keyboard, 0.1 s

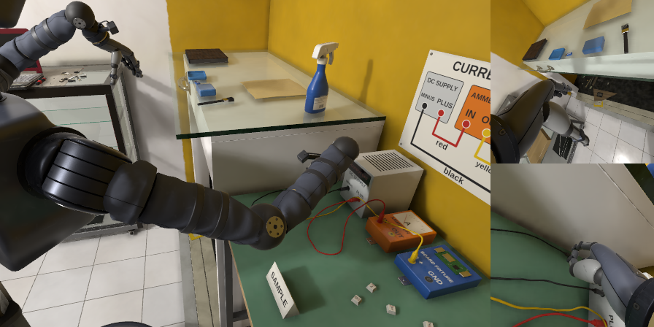R 239 541 746, 0 100 0, -7 0 100, 0, tips 33 79 94, 29 110 121, 5 39 66, -10 37 62, -22 37 56. L -405 260 992, 0 100 0, -47 0 -88, 96, tips 15 12 123, 21 -106 124, 4 -106 125, -13 -107 122, -28 -104 102. Camera 599, 1 52 86, 100 -2 0

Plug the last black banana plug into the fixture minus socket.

R> f8 w4
